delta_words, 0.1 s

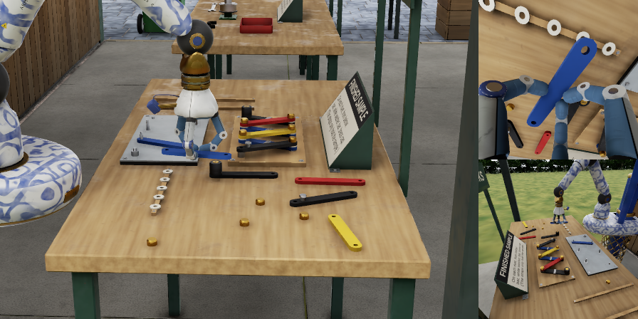R -90 559 1595, 0 100 -1, 24 1 97, 19, tips 0 -23 131, 9 11 129, -10 11 128. Base. Camera 1491, 0 34 94, 100 0 0

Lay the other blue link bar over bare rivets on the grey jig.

R left 12 up 3 away 53 cw 2 close 15t500512493i498491495m504492495
